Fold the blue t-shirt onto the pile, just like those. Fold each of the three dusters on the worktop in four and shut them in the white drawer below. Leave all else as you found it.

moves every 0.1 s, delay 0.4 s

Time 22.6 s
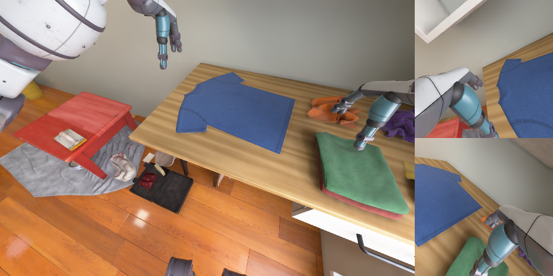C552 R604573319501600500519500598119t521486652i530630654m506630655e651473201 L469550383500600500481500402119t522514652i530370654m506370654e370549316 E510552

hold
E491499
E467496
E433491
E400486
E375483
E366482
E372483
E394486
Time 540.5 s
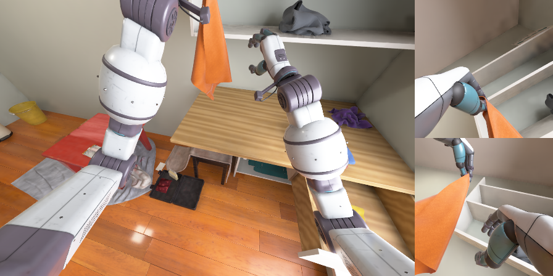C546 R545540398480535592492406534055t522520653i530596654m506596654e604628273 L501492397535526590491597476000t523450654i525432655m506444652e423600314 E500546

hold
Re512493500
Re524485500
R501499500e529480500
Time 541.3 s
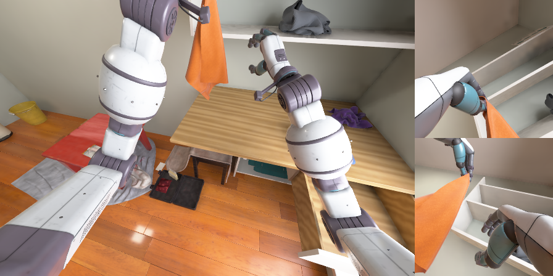C546 R545540398480535592492406534055t522520653i530596654m506596654e609625272 L501492397535526590491597476000t523450654i525432655m506444652e422600314 E500546

hold
hold
hold
hold
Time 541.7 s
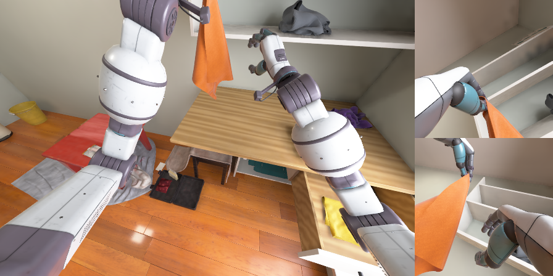C546 R545540398481535592492406534055t522520653i530596654m506596654e620617272 L501492397535526590491597476000t523450654i525432655m506444652e423600314 E500546

R501500500 L502500500 B500501500
R503500500 L503500500 B500502500
R504500500 L504500499 B501504500
R505500499 L505500499 B501506500
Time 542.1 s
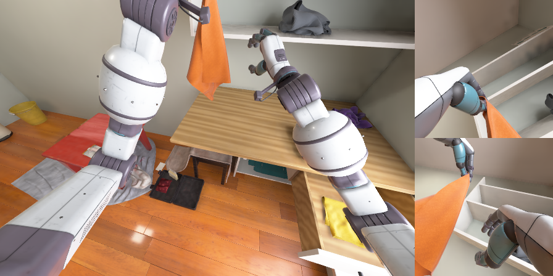C546 R545540398480535592492406534055t522520653i530596654m506596654e622615272 L501492397535526590491597476000t523450654i525432655m506444652e423600314 E500546

R506500499 L506500499 B501507500
R507500499 L507500499 B501508500
R509500498 L510500498 B501510499
R511500498 L512500498 B502512499
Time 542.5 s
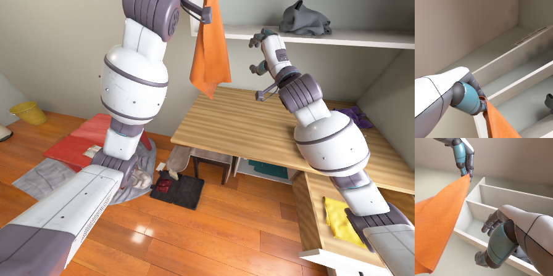C546 R546540398480535592492406534055t522520653i530596654m506596654e623615272 L502492396535526590491597476000t523450654i525432655m506444652e424600314 E500546

R512500499 L512500498 B502513499
R512500499 L512500499 B502514500
R514501499 L514501499 B502514500
R515500497 L515500497 B502515500
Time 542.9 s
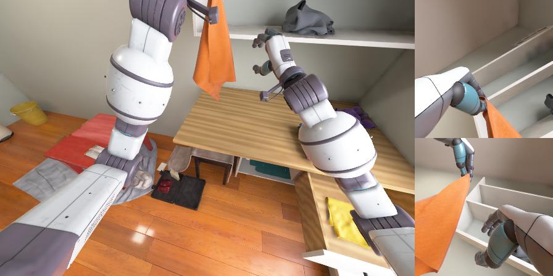C546 R550540397480535591492406534055t522520653i530596654m506596654e625614270 L505492396535526590491597476000t523450654i525432655m506444652e427600315 E500546

R516500498 L516500497 B502516499
R516500498 L516500498 B502517499
R516500498 L515500498 B502517499
R515500498500499500500 L516500497 B503517499
